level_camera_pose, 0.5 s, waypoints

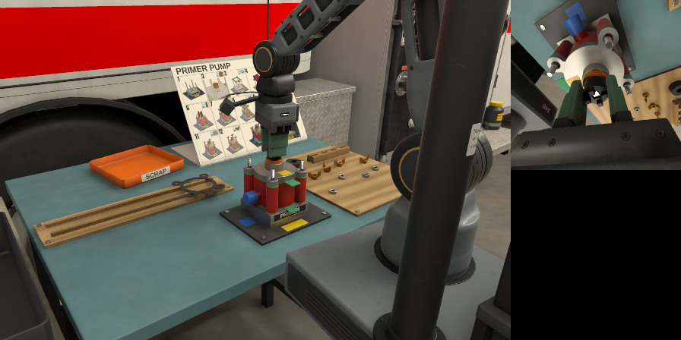R 42 312 849, 0 100 0, -36 0 93, 29. Base. Camera 466, 0 39 92, 100 -1 0
R510578462500600500464500593029 B500500500

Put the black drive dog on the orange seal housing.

R510578462500600500464500593039
